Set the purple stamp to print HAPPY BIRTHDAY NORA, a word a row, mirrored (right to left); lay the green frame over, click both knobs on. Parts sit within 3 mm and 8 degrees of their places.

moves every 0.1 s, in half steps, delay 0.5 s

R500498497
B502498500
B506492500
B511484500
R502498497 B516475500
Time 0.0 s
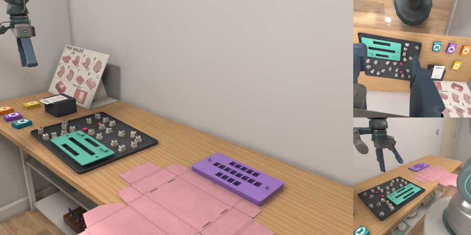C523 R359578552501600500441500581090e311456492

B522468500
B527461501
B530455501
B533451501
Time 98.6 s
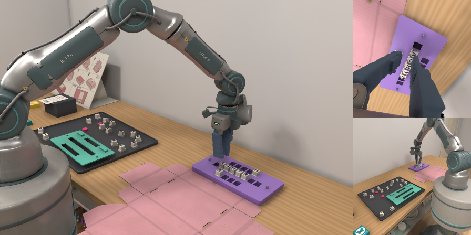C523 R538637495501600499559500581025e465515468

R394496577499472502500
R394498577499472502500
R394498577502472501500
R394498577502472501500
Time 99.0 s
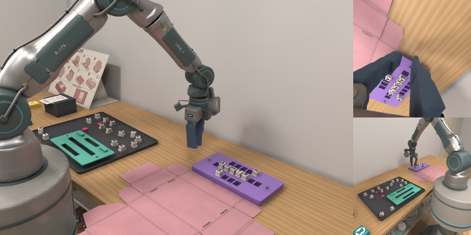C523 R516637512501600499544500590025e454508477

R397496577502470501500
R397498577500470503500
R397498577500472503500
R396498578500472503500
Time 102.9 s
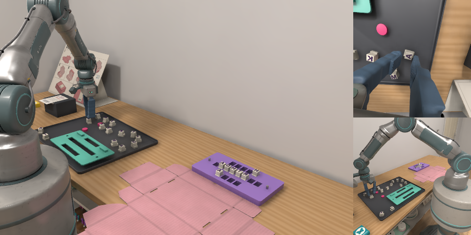C523 R402649597500600500450500586025e396523524

R500498497500500500475
hold
hold
hold
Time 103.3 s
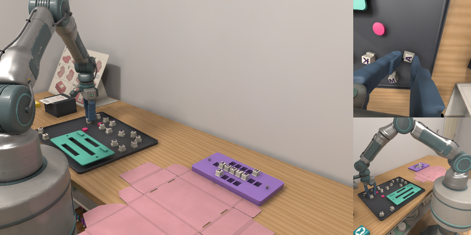C523 R402651597500600500449500586025e396524525

hold
hold
hold
hold
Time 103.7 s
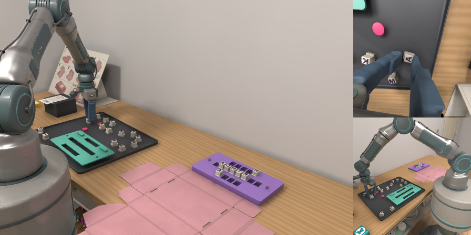C523 R402652597500600500449500586018e396524525

R500482497
R501464498
R509440491500496500500
R523428482500492500500
R553434459500486500500
R584450439500480500500
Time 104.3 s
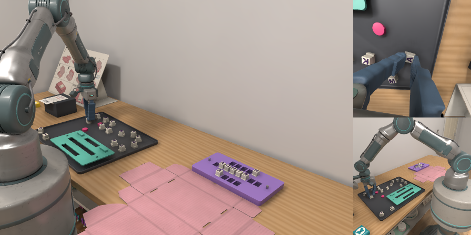C523 R402651597500600500449500586016e396524525

R599468428499476502500
R603480426499474502500
R604492424500470500500
R604496424501468498500
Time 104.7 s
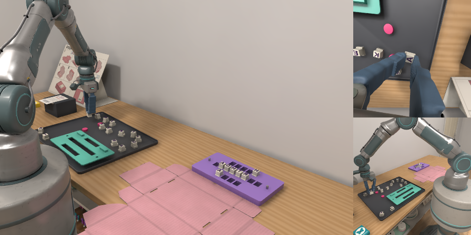C523 R405639595500600500446500584016e399514518

R604498424498466499500
R604496424498464499500
R604498424498464499500
R604496424501462498500
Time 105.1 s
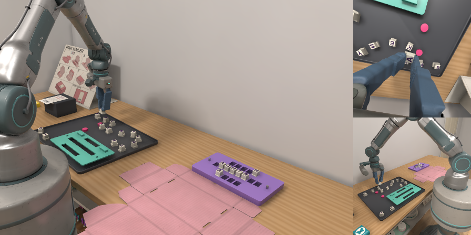C523 R427633580499600500431499572016e410506508

R606496425501460498500
R604498424500460500500
R604498424498460499500
R606498425498460499500
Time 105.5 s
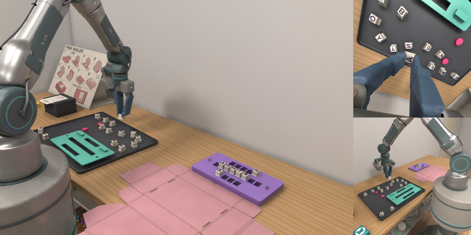C523 R450633564499600500415499552016e422503500

R605498427498458499500
R604498424501458498500
R604498424501460498500
R604498424500460497500
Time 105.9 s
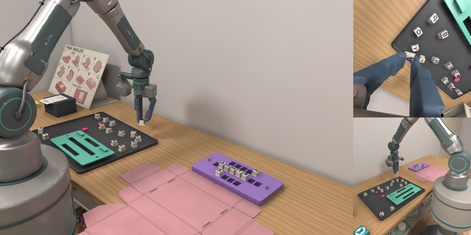C523 R473633548498600500403498525016e433502492

R605498427498460499500
R605496427498462499500
R605498427498464499500
R605498427500464497500
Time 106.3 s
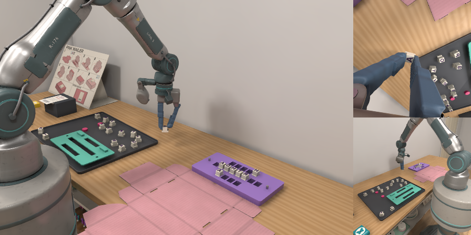C523 R496633532498600500400498494016e445505484

R605498427501466498500
R603500426501468498500
R602502428500472497500
R601506429500474497500
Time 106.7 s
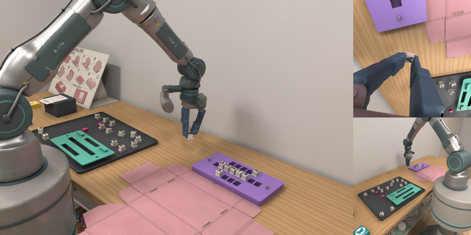C523 R519633516498600499406498466016e457510477

R594514436500478497500
R581522444500482497500
R554526462500486497500
R529528479500492497500
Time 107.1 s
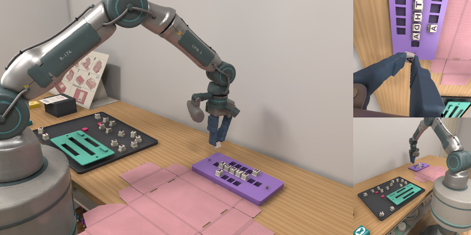C523 R542634500498600499417498444016e469520469

R512522494
R501512498
R497504500500500500500
hold
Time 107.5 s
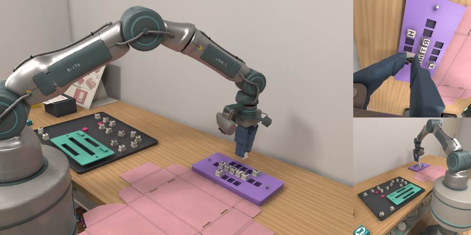C523 R561637487499600499427498432016e479533464

R497498500
hold
hold
hold
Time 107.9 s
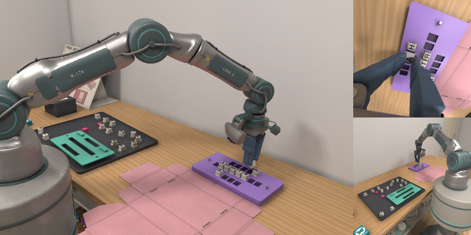C523 R564642485500600499429499430016e480537463

hold
R495496504
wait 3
R496508499
R494518501
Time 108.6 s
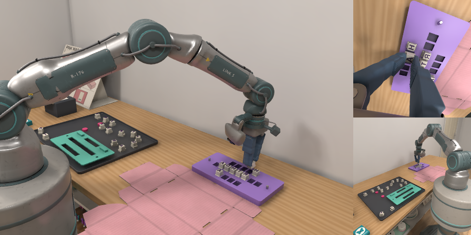C523 R564642485499600499429499430016e481537463

R494520501
R497516500
R498512499
R498510499
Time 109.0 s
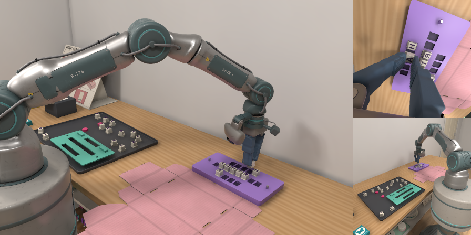C523 R564642486500600499429499430016e481537464

R497508500
R496508499
R496504499
hold
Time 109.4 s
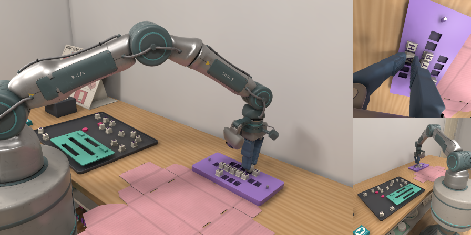C523 R563647486499600499429499430016e481539464

hold
R496500499499500502510
R496500499499500502506
hold
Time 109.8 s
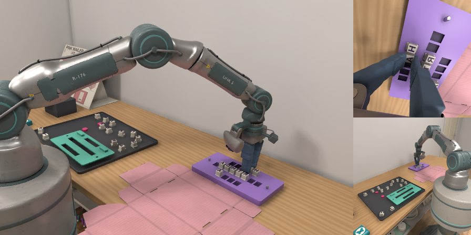C523 R563649486500600499429499430016e482540464

hold
hold
hold
R497496500
hold
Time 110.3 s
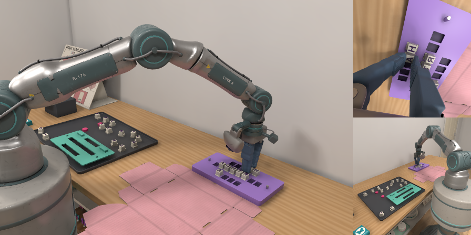C523 R563649486499600498429498430016e482541464

hold
hold
R497494500
R496490499
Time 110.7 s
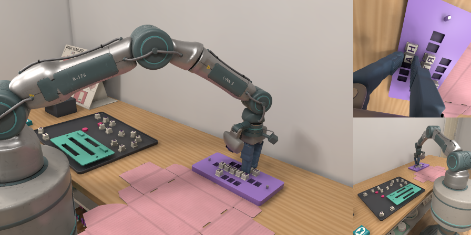C523 R563649486499600498429498430022e482541464

R497480498
R493468500500500500503
R474456509500504500500
R449450518500508500500
R413456530498514499500
R385472539500518500500
R374484544500520500500
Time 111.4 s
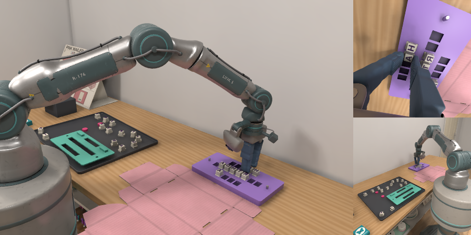C523 R563647485499600498429498430022e481538464

R372490542499522502500
R371494544499526502500
R370498546499528502500
R371498544502528501500
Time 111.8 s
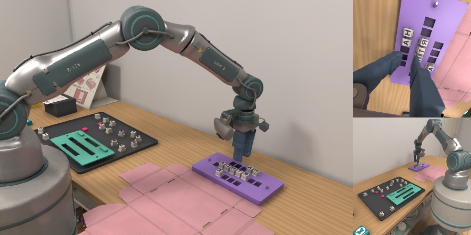C523 R549638490500600498424499436025e470521466

R371498544502530501500
R372498542500532503500
R371498544500532503500
R371498544499532502500
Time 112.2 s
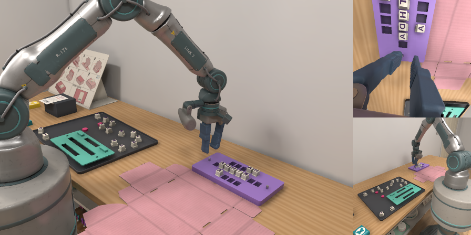C523 R522637500500600498413499450025e456507471

R371498544500534500500
R374498544502534501500
R374498544502534501500
R374498544500534503500
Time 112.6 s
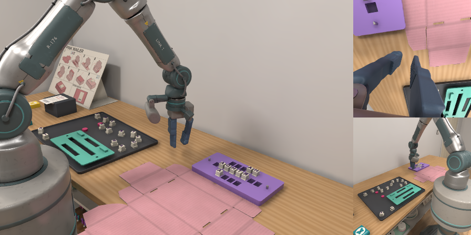C523 R495637509500600499404499471025e443498476

R373498545500534503500
R374498544502534501500
R374498544502534501500
R373498545502532501500
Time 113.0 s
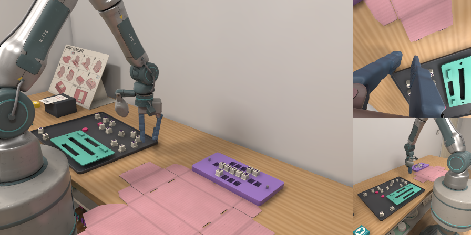C523 R468637518500600499400500495025e429493481

R373498545500530503500
R374498544500530503500
R376498545502530501500
R373498545502528501500
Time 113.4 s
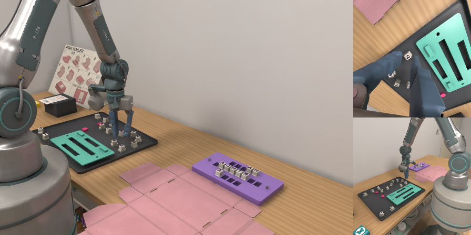C523 R440637528501600500402501521025e414490486

R373500545500526503500
R373504545500524503500
R376508545500522503500
R386514540502518501500
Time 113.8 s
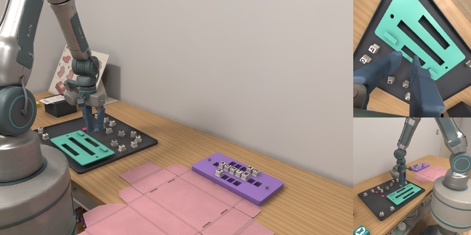C523 R413637537501600500410501543025e400491491

R403520534502514501500
R432526523500510503500
R460530516500506503500
R483524507
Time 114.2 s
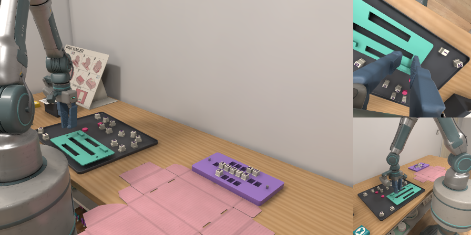C523 R386638547501600500419501559025e386494496

R494514501
hold
R500500500
hold
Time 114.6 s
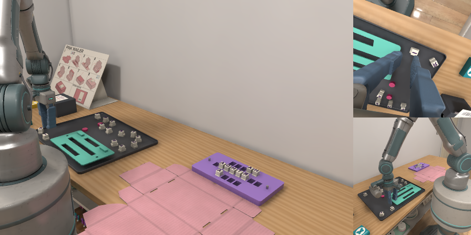C523 R368643553501600499425501567025e377499502

hold
R500498497
hold
hold
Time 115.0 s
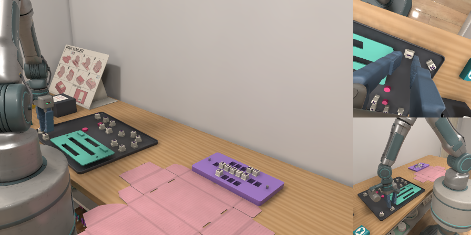C523 R367646554500600500426500567025e377501504

hold
hold
hold
R503498495
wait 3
R497506498500504500500
R496516499
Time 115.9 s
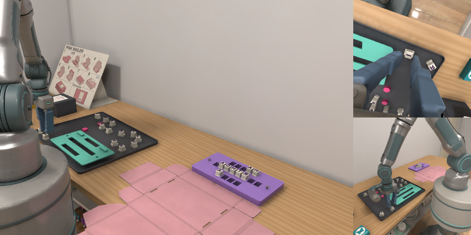C523 R367646554500600500426500567025e377501504

R496518499
R498514499500502500500
R500510497
R500506497
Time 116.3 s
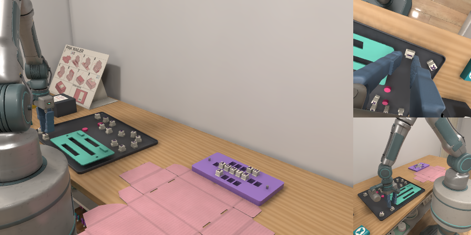C523 R367647553500600500427500568025e377501505

R500502497
hold
hold
R501498498501500498475
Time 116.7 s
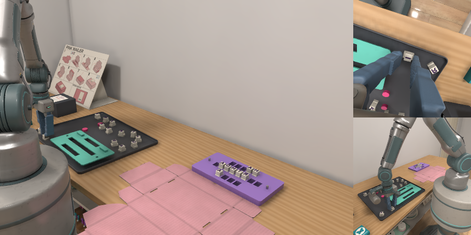C523 R366651554500600499428500569025e376504507

hold
hold
hold
hold
hold
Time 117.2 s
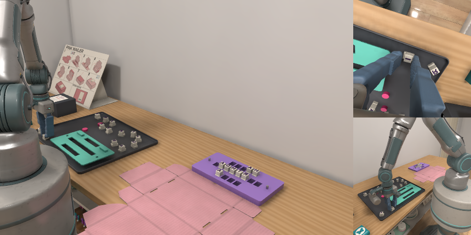C523 R366651554500600500428500569025e376504507

hold
hold
R500482497
R500464497
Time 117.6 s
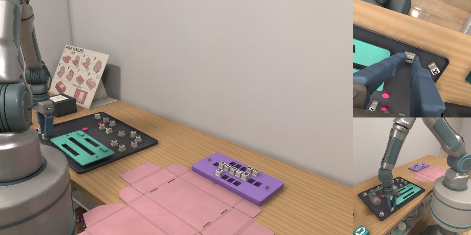C523 R367651554500600500428500569015e376504507

R509442494500502500500
R526430487499506502500
R564434472499512502500
R596450457500516500500
R616470450501520498500
R620482447500522497500
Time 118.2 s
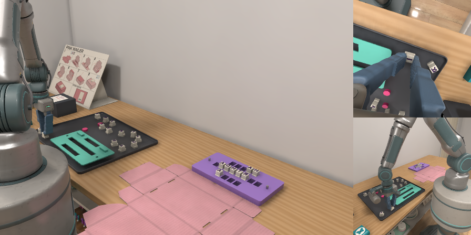C523 R367647553500600500428500569015e377500503

R622492449500524497500
R622496449500526497500
R623500447500528497500
R623498447500528497500
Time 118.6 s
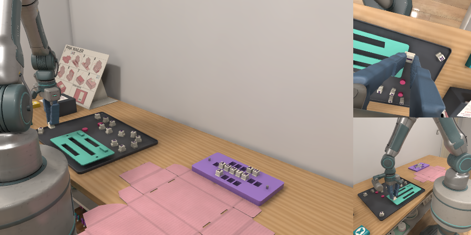C523 R382634547499600500435499576015e388491492

R623498447500530497500
R623500447500532497500
R623500447500532497500
R623498450500532497500
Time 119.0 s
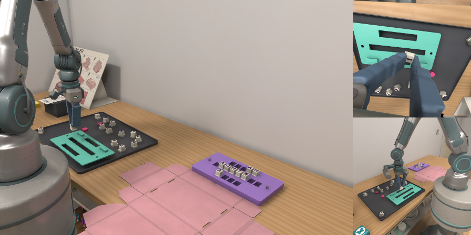C523 R409633536499600501450499586015e401488485

R623498450498534496500
R624500448497534498500
R624500448498534499500
R624500448500534497500
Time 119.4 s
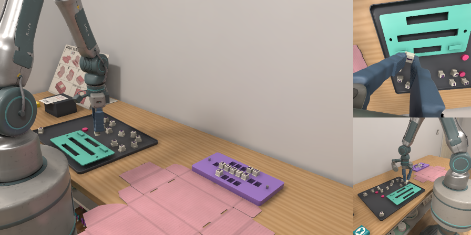C523 R435633525499600501471499596015e414487480

R624498448500536497500
R624498448500534497500
R624500448498534496500
R623500450498534496500
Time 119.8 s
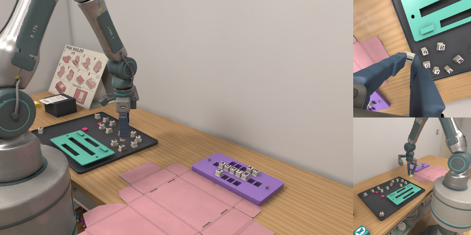C523 R462633515499600500495500600015e427490475

R625500451500532497500
R625500451500530497500
R623500450500530497500
R623500450498530499500
